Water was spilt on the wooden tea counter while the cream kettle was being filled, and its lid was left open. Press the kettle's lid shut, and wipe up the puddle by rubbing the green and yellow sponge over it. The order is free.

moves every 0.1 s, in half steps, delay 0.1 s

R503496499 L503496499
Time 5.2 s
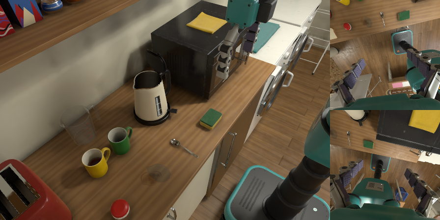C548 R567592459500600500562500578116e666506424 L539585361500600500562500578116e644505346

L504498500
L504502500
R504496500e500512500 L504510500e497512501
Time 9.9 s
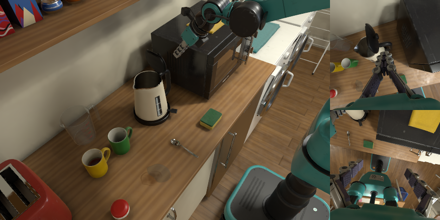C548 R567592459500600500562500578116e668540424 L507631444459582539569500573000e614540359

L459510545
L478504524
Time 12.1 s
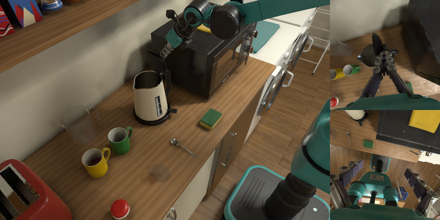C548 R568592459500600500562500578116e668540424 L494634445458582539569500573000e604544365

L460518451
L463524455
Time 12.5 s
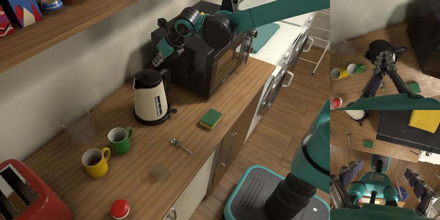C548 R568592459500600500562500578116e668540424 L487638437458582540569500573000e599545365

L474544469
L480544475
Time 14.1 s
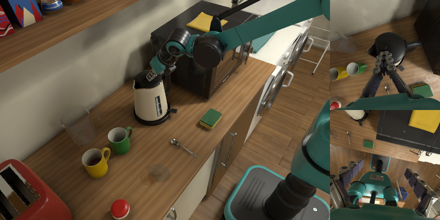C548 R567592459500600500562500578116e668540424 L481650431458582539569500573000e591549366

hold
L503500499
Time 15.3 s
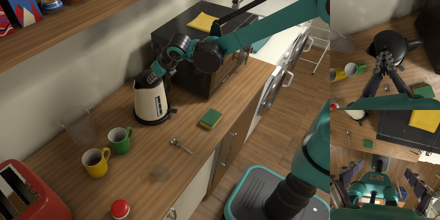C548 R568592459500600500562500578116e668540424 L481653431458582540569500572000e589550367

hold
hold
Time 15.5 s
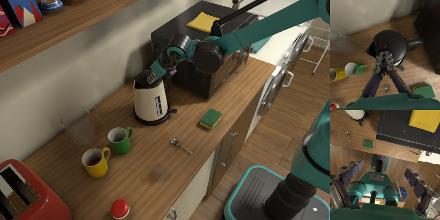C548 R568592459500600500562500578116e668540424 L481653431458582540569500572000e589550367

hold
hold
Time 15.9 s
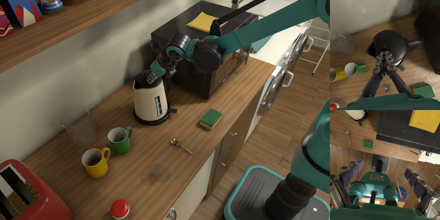C548 R568592459500600500562500578116e668540424 L481653431458582540569500572000e589550367

L519466493501498498509
L535458487500490496500
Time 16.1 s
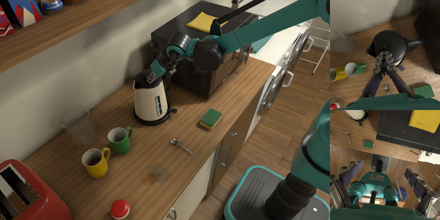C548 R567592459500600500562500578116e668540424 L481652431458582540569500572000e590550367

L549464486500482493523
L561480489500472488500
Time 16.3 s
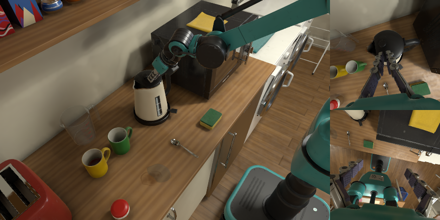C548 R567592459500600500562500578116e668540424 L484649429459582539567499574012e593548365

L569498492502464485517
L573512494502458482500
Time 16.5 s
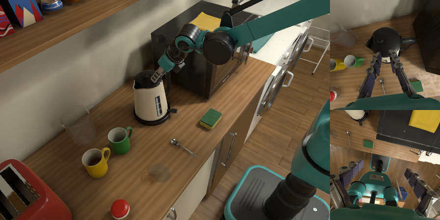C548 R568592459500600500562500578116e668540424 L489647428458584535561497580026e597546364

L577520495502458482517
L579524496502458482500
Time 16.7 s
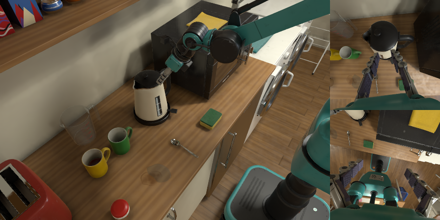C548 R567592459500600500562500578116e668540424 L495649428459586531550493586040e601545364

L580524494500458481517
L579524496500456481500
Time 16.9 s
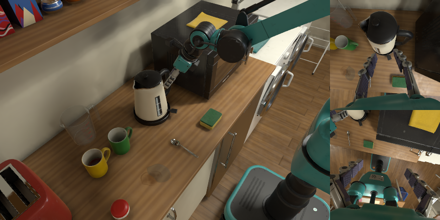C548 R567592459500600500562500578116e668540424 L502651427459588526538490592054e603544364

L579526496500456481517
L577528495501458479500
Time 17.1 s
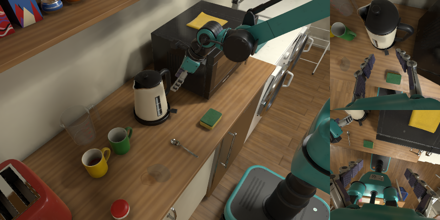C548 R568592459500600500562500578116e668540424 L508653427461590521525489596068e606543364

L574530495503458481518
L570530495503458481500
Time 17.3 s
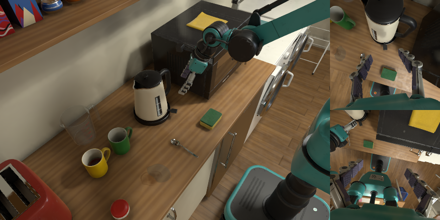C548 R568592459500600500562500578116e668540424 L515656427464592517512487598082e607543364

L567534495500458481518
L564538496500458481500
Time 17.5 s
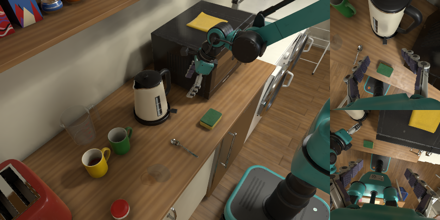C548 R568592459500600500562500578116e668540424 L521659426467593513499486599096e608543364

L562542497500458481513
L557544496501458479500
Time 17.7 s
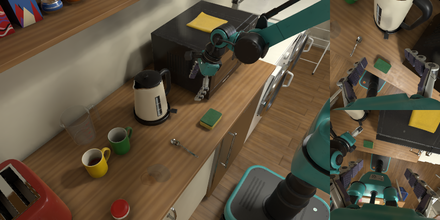C548 R568592459500600500562500578116e668540424 L526663426471595509486486598110e608543366

L555546495501458479500
L553550496501458479500
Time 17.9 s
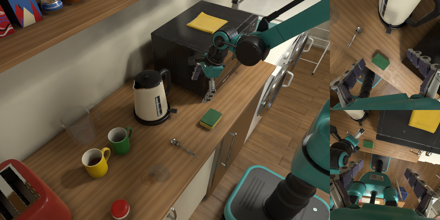C548 R568592459500600500562500578116e668540424 L531667425475597506473487595116e607544367

L549554498500458481500
L544556497500458481500
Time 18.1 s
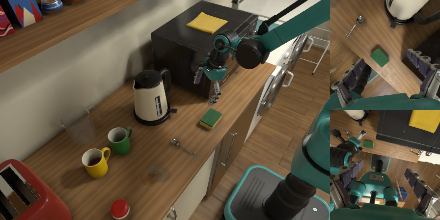C548 R568592459500600500562500578116e668540424 L535671425480598504460488591116e605545370

L542558498502458482500
L537562498503458481500
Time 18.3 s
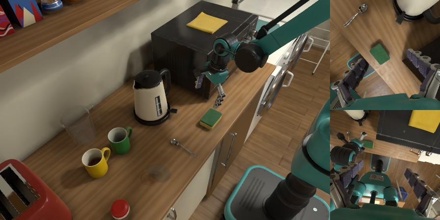C548 R568592459500600500562500578116e668540424 L538676425485599502449491585116e602546373

L535564497503458481500
L530562498500462481500
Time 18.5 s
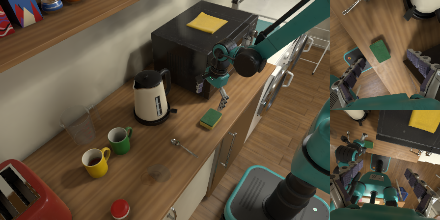C548 R568592459500600500562500578116e668540424 L542682425490599501438493578116e599548376

L524556499501466484500
L517542499500474488500
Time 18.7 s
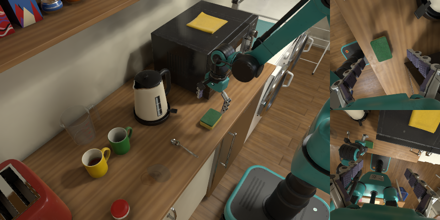C548 R568592459500600500562500578116e668540424 L544688425495600500429496570116e595551379

L513530499501482491500
L508514498
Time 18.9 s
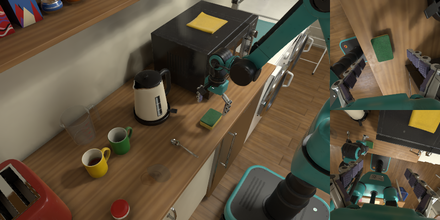C548 R567592459500600500562500578116e668540424 L545692425498600500424499564116e592554382

hold
hold
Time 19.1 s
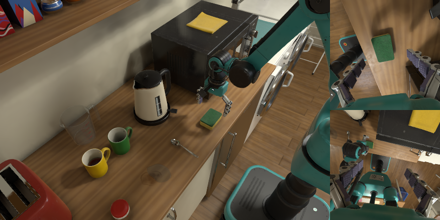C548 R568592459500600500562500578116e668540424 L546693425500600500422500563116e591555383

hold
hold
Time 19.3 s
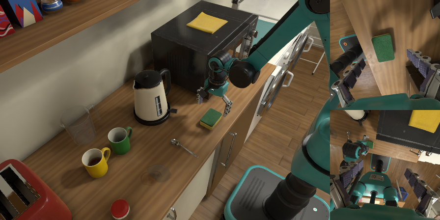C548 R568592459500600500562500578116e668540424 L546693425500600500422500563116e591555383

hold
L501498498
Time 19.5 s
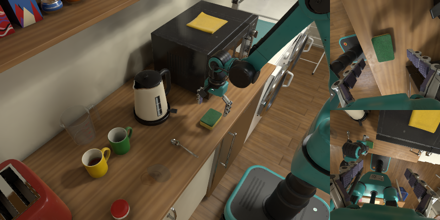C548 R568592459500600500562500578116e668540424 L546693425500600500422500563116e591555383

hold
hold
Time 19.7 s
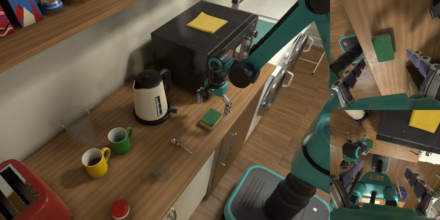C548 R568592459500600500562500578116e668540424 L546693425500600500422500563116e591555383

L499514497500498500492
L499534497500498500479
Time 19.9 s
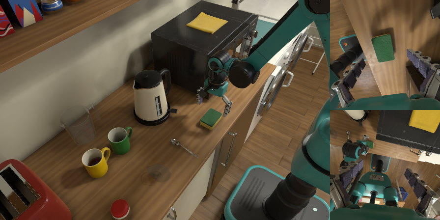C548 R568592459500600500562500578116e668540424 L546693425500600500422500563116e591555383

L499556494
L497566493500500500474
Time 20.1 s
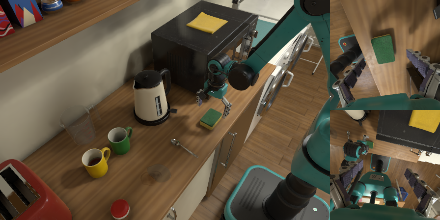C548 R568592459500600500562500578116e668540424 L545697424500600501422500562108e589557384

L497560493
L499546494
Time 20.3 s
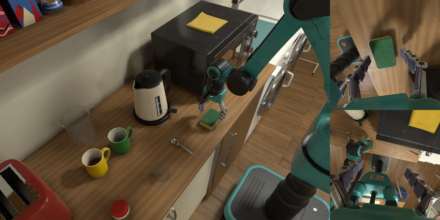C548 R567592459500600500562500578116e668540424 L545703424500600501422500562089e585561387

L502526497
hold
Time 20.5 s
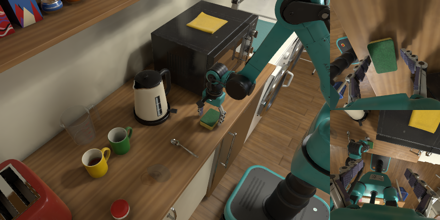C548 R567592459500600500562500578116e668540424 L545707423500600501422500562089e582564390

hold
L500496500500500500460
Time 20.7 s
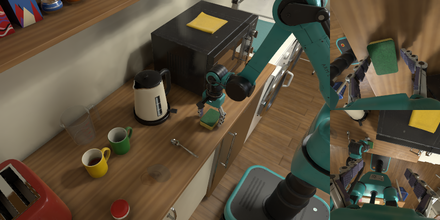C548 R568592459500600500562500578116e668540424 L545708423500600501422500562089e581565391

L500496500500500500460
L500498500500500500460
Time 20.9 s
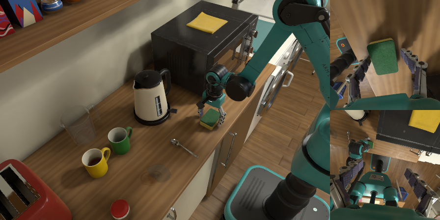C548 R568592459500600500562500578116e668540424 L545708423500600501422500562088e581565391

L503498499500500500460
hold
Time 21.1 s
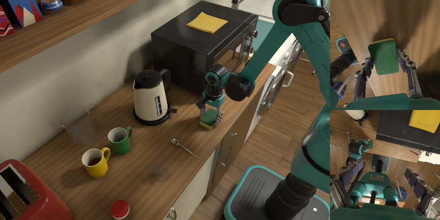C548 R568592459500600500562500578116e668540424 L545708423500600500422500562054e581565391

hold
hold
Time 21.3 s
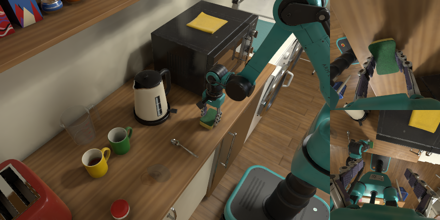C548 R568592459500600500562500578116e668540424 L545708423500600500422500562052e581565390

hold
hold
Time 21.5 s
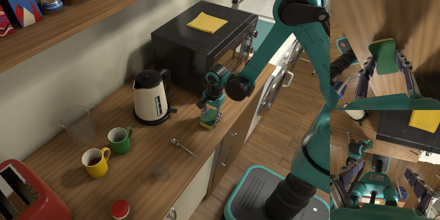C548 R568592459500600500562500578116e668540424 L545708423500600500422500562049e581565390

hold
hold
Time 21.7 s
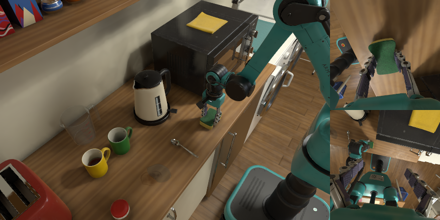C548 R568592459500600500562500578116e668540424 L545708423500600500422500562047e581565390

L500500500500500500495
hold
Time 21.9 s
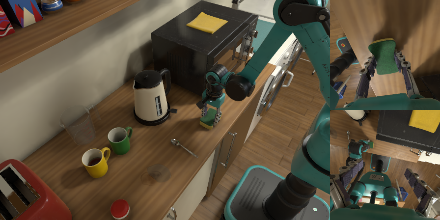C548 R568592459500600500562500578116e668540424 L545708423500600500422500562046e581565390

hold
L498480496
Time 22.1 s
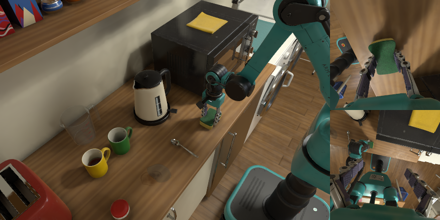C548 R568592459500600500562500578116e668540424 L545708423501600500422500562046e581565390

L491460487
L476436470499500502500
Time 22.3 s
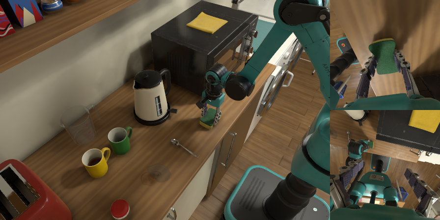C548 R567592459500600500562500578116e668540424 L544707423500600500422500562045e581565390

L459424450
L436436426
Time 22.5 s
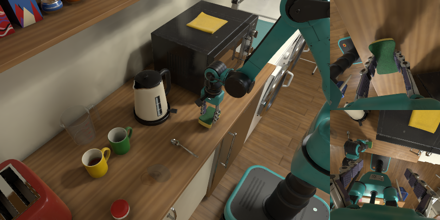C548 R567592459500600500562500578116e668540424 L542701421500600500422500562045e583561387

L418458409
L408478399
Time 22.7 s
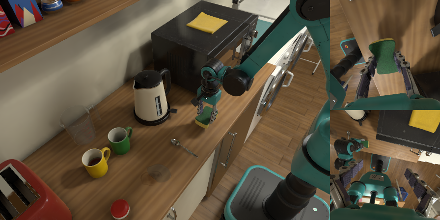C548 R568592459500600500562500578116e668540424 L537696414500600500422500562045e585557381

L403490395
L404494394
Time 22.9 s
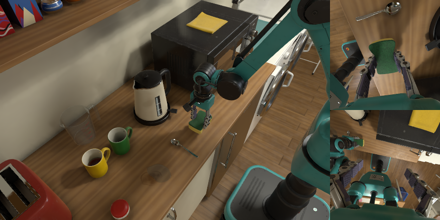C548 R568592459500600500562500578116e668540424 L528694406501600500422500562045e583557376

L404496394
L404496394
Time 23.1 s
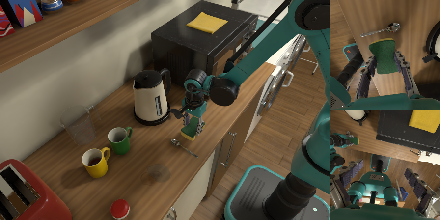C548 R567592459500600500562500578116e668540424 L520694397501600501422500562045e579557372

L404498394
L404498394
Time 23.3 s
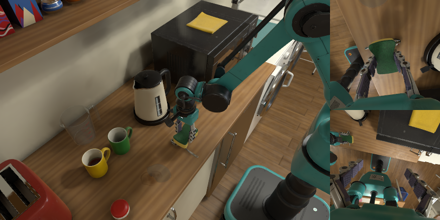C548 R568592459500600500562500578116e668540424 L511694388501600500422500562045e576559367

L406498395
L408506396
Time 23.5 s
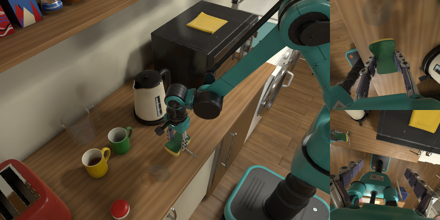C548 R567592459500600500562500578116e668540424 L503694379501600500422500562045e572561363

L412520401
L427542418
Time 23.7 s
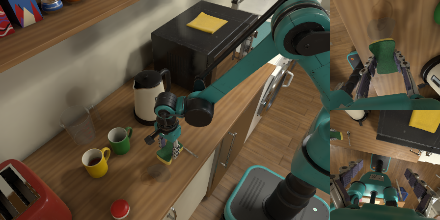C548 R567592459500600500562500578116e668540424 L495695370501600500422500562045e568563359

L443560437
L465562461
